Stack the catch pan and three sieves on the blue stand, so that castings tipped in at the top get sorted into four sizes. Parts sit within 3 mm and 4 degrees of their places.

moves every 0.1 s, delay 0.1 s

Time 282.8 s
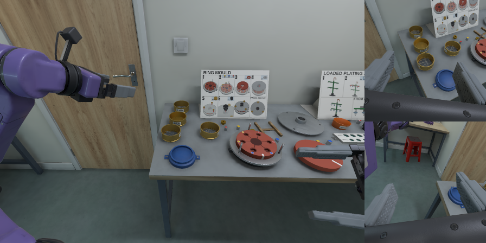C535 R555565292407526527515459590094e625554196 L456549360540545580585514450094e383587292 E526535

hold
B500500502
B500500508
B500500518
B500500528
L498500500 B500500537
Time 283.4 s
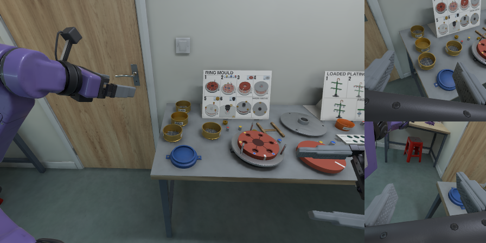C535 R555565293407526527515459590094e625554197 L456549360540545580585514450094e382587291 E526535

B500500544
R499500500 B500500552
B500500560
L499500499 B500500567
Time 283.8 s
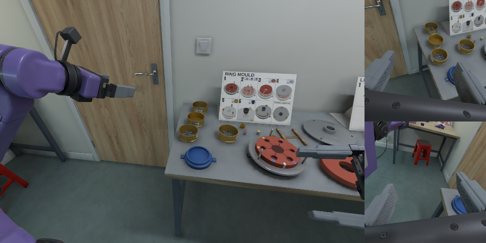C535 R555565293407526527515459590094e626554199 L455549360540545580585514450094e382587289 E526535

R499500501 B500500573
B500500577
B500500582
L499500500 B500500586
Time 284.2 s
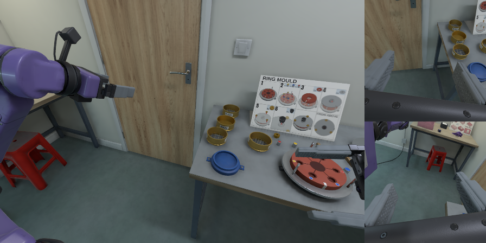C535 R555565293407526527515459590094e626553200 L455549360540545580585514449094e381587289 E526535

B500500589
B500500590
B500500590
B500500590
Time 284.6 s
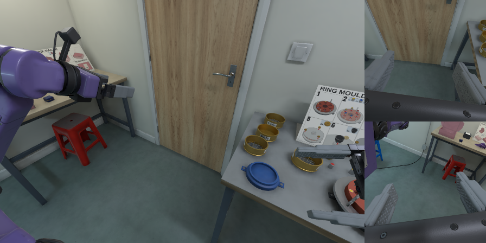C535 R555565293407526527515459590094e626553200 L455549360540545580585514449094e381588288 E526535

B500500589
B500500587
B500500583
B500500579
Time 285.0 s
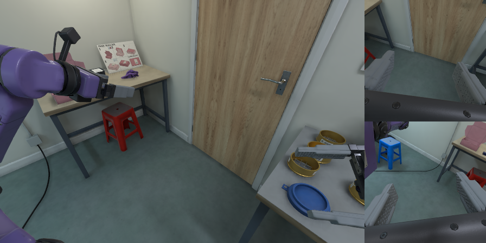C535 R555565293407526527515459590094e626553200 L455549360540545580585514449094e381588289 E526535

B500500573
B500500568
B500500561
L501499500 B500500554
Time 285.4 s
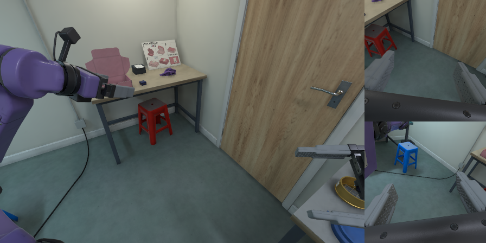C535 R555565293407526527515459590094e626553199 L455549360540545580585514449094e382588290 E526535

B500500546
L502500500 B500500538
R501500499 B500500529
B500500519
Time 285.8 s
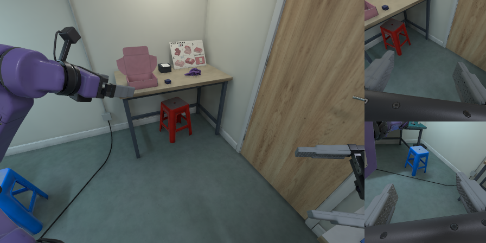C535 R555565293407526527515459590094e626553197 L455549360540545580585514449094e383587291 E526535

L501500500 B500500510
R501500499 L502499500 B502500503
B509500500
B518500499
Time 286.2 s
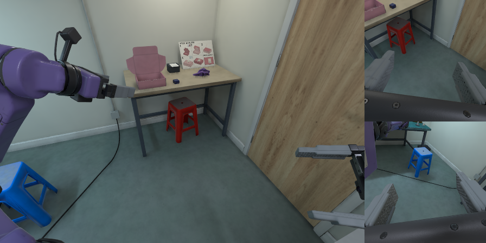C535 R555565293407526527515458590094e626554197 L456549360540545580585514450094e384587293 E526535

B527500500
B536500500
R501500502 B545500500
B553500499
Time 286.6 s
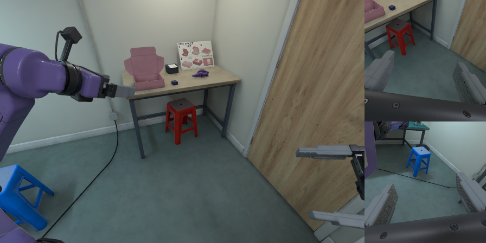C535 R555565293407526527515458590094e627554199 L456549360540545580585514450094e385587295 E526535

B559500499
B565500500
B569500500
B573500500
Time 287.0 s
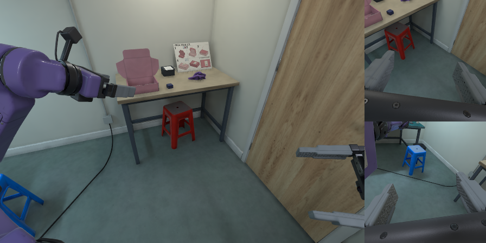C535 R555565293407526527515458590094e627554199 L456549360540545580585514450094e385587296 E526535

B575500500
B577500500
B577500500
B576500499
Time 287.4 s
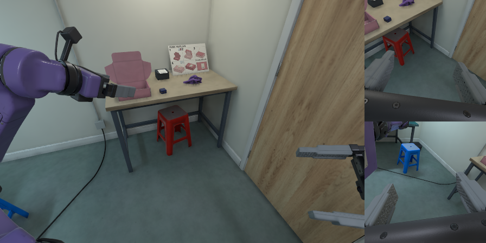C535 R555565293407526527515459590094e627554199 L456549360540545580585514450094e385587296 E526535

B573500500
B570500500
B565500500
B559500499
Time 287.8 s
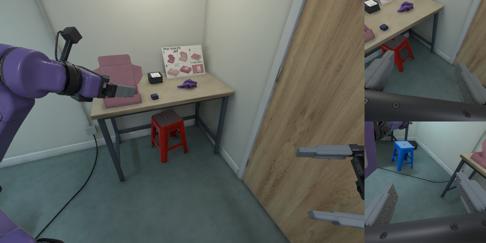C535 R555565292407526527515459590094e627554199 L456549360540545580585514450094e385587295 E526535

B552500500
B545500500
B537500500
B528500500
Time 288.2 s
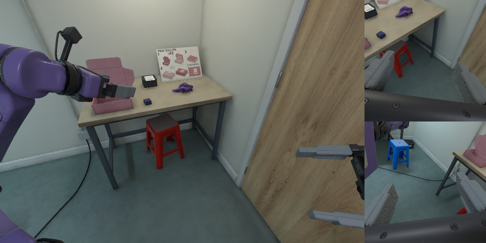C535 R555565292407526527515459590094e626554197 L456549360540545580585514449094e384587293 E526535

B518500500
B509500500
B502500497
B500500493
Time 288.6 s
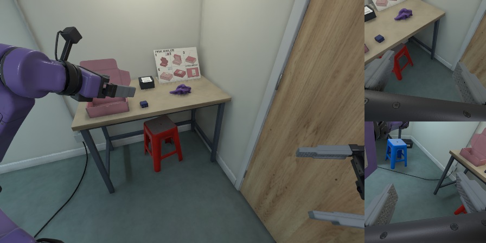C535 R555565292407526527515459590094e625554195 L456549360540545580585514449094e383587292 E526535

B499500486
B500500479
B500500471
R501500499 L501500500 B500500465
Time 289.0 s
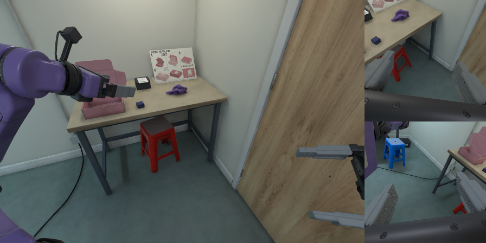C535 R555565293407526527515459590094e625554194 L456549360540545580585514449094e384587293 E526535

B500500458
B500500453
L501500500 B500500447
B500500442
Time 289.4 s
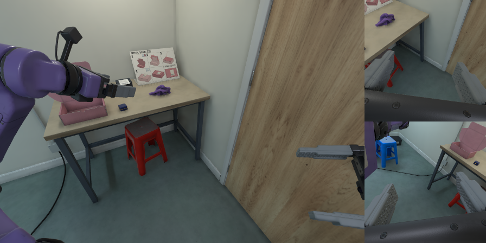C535 R555565292407526527515459590094e625554193 L456549360540545580585514449094e385587294 E526535

L501500500 B500500436
B500500431
B500500427
R501500499 B500500423
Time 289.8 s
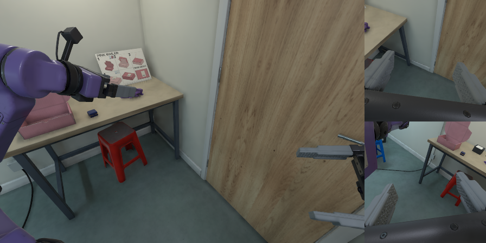C535 R555565292407526527515459590094e625554192 L456549360540545580585514449094e385587295 E526535

L501500500 B500500419
B500500415
B500500413
B500500411
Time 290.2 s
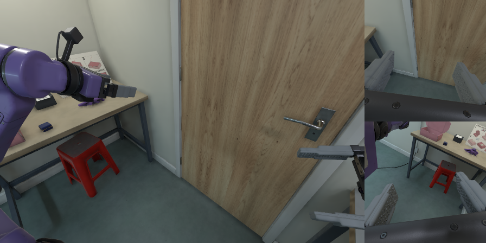C535 R555565292407526527515459590094e625554192 L456549360540545580585514449094e386587296 E526535

B500500409
B500500407
B500500406
B500500406
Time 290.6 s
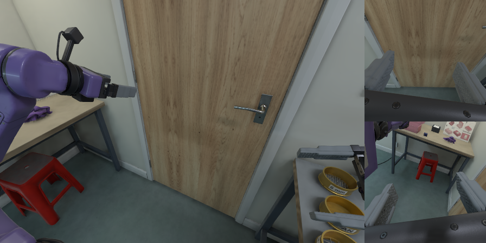C535 R555565292407526527515459590094e625554191 L456549360540545580585514449094e386586296 E526535

B500500407
B500500407
B500500408
B500500410
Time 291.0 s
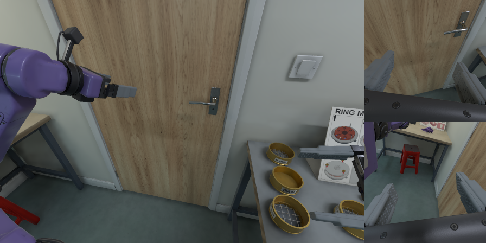C535 R555565292407526527515459590094e625554191 L456549360540545580585514449094e386587296 E526535

B500500413
B500500415
B500500418
B500500422
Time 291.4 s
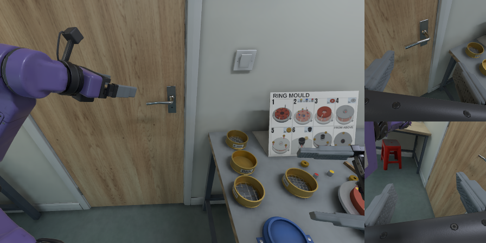C535 R555565292407526527515459590094e625554192 L456549360540545580585514450094e386587295 E526535

B500500427
B500500431
B500500436
B500500441
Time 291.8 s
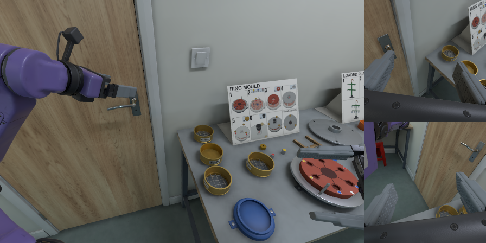C535 R555565292407526527515459590094e625554193 L456549360540545580585514450094e385587295 E526535

L499500499 B500500447
R499500501 B500500452
B500500458
L499499500 B500500464
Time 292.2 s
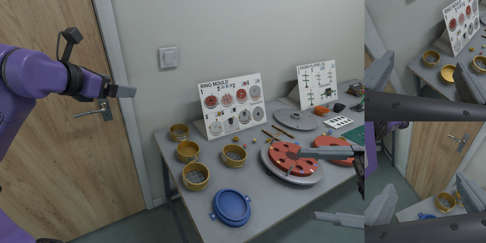C535 R555565292407526527515459590094e625554196 L456549360540545580585514450094e383587292 E526535

B500500471
B500500478
L499500500 B500500485
R499500500 L498500500 B500500492
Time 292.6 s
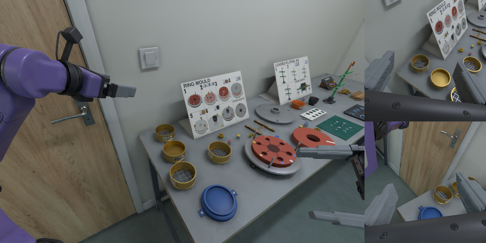C535 R555565292407526527515459590094e625554195 L456549360540545580585514450094e384587293 E526535

hold
hold
hold
hold
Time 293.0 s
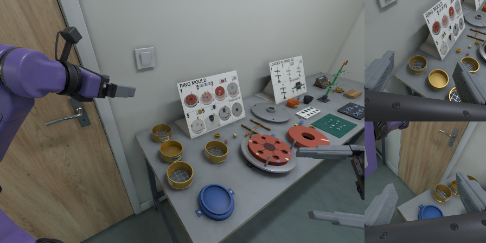C535 R555565292407526527515459590094e625554196 L456549360540545580585514450094e383587292 E526535

hold
E496506
E485520
E475533
E475533
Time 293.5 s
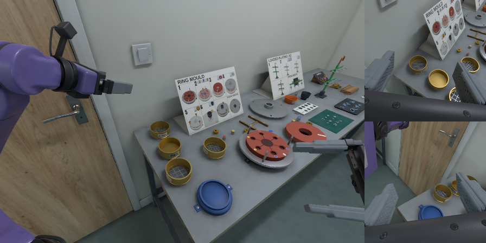C539 R552564295406526523511459590094e627552201 L450548358537545581587514453094e381586288 E523539

hold
hold
hold
hold
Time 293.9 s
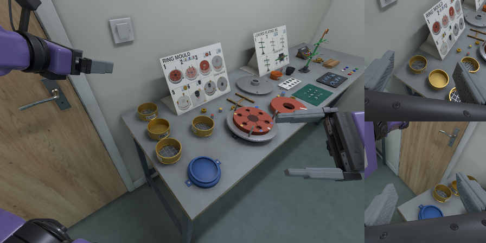C543 R548562298405526518506459591094e628551209 L443546356532545584590514458094e378584281 E520543

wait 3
B500500494
B500500479
L501500500 B500500460
R502500499 B500500444
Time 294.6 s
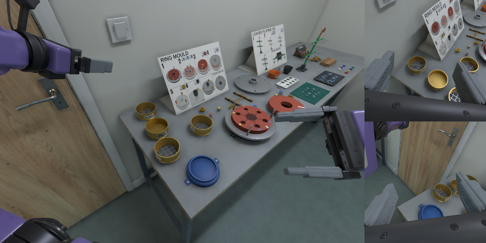C543 R548562298405526518506459591094e628551209 L443546356532545584590514458094e378584281 E520543

L503499500 B500500436
B500500437
B500500446
B500500462
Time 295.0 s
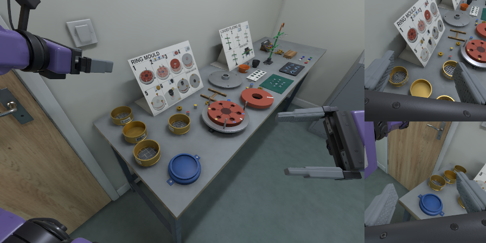C543 R548562298405526518506459591094e628551207 L443546356532545584590514458094e378584283 E520543

B500500482
L498500500
R498500501
hold
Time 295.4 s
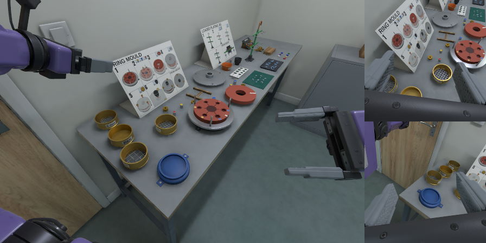C543 R548562298405526518506459591094e628551209 L443546356532545584590514458094e377584281 E520543

hold
L500500499
hold
hold
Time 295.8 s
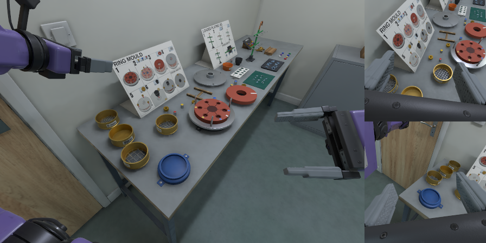C543 R548562299405526518506459591094e628551210 L443546356532545584590514458094e377584281 E520543

hold
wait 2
R500504500e500504500 L500504500e500504500
R500511500e500512500 L500511500e500512500
R500521500e500521500 L500521500e500521500
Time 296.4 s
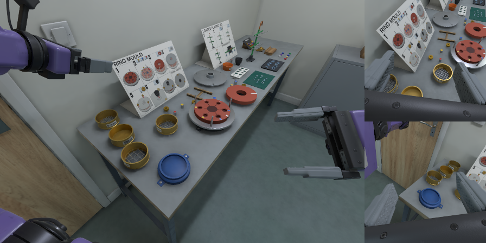C543 R548562299405526518506459591094e628551210 L443546356532545584590514458094e377585281 E520543

R500530500e500528500 L500530500e500530499
R500535500e501531500 L500535500e500534499
R500534500e501530500 L500533500e500533499
R500530500e500528500 L500530500e500529499
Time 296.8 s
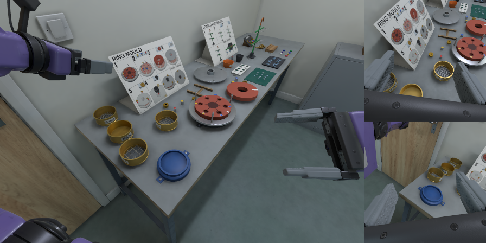C543 R548563299405526518506459591094e628552210 L442547356532545584590514458094e377587280 E520543

R500529500e500528500 L500529500e500529500
R500529500e500529500 L500529500e500529500
R500528500e500529500 L500528500e500529501
R500525500e500528500 L500525500e500525501
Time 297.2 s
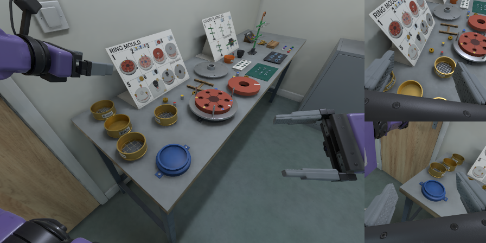C543 R548564299405526518506459591094e628552210 L443548356532545584590514458094e378587281 E520543

R500518500e499524500 L500518500e500519501
R500510499e499515500
hold
hold
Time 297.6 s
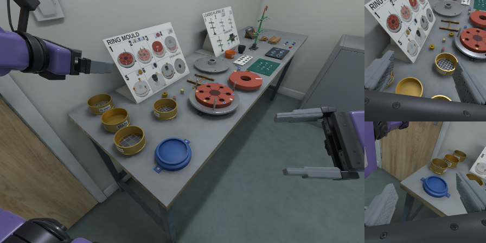C543 R548562299405526518506459591094e628551210 L442546356532545584590514458094e377584281 E520543

hold
L500502501499500500500
L503510506495498499500
L507525517486493498500
L511547531476487496500
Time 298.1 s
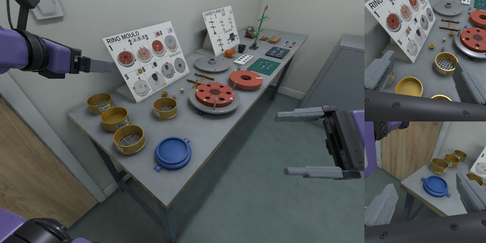C543 R548562298405526518506459591094e628551210 L443547357531547583590513459094e378582281 E520543

L512569541467479496500
L511586544462472497500
L506593540463467500500
L501587532469467503500
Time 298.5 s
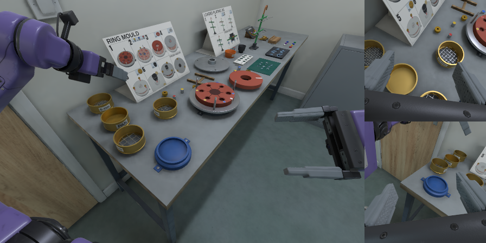C543 R548562298405526518506459591094e628551209 L446568369517572567598497478094e381568288 E520543

L498570521478472504500
R500500500 L497545512487481504500
hold
hold
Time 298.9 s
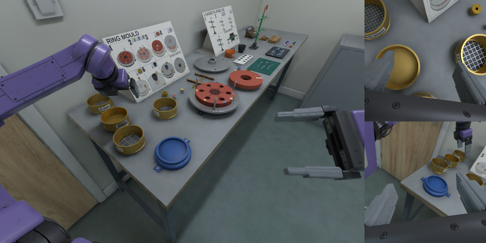C543 R548562298405526518506459591094e628551209 L446589376497587549600499508094e387559294 E520543

hold
hold
L500512498500500500460e497509500
L499524497500500500460e494517499
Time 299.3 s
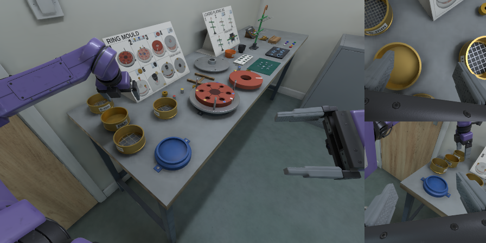C543 R548562299405526518506459591094e628551210 L446590376495587548600500509092e388560295 E520543

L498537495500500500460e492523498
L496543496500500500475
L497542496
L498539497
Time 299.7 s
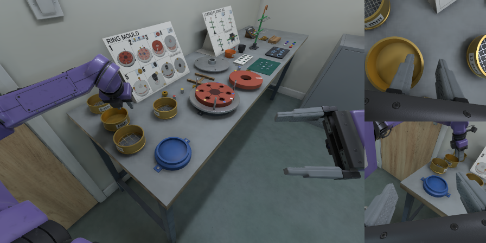C543 R548562299405526518506459591094e628551210 L445603375495588548600500510036e385566294 E520543

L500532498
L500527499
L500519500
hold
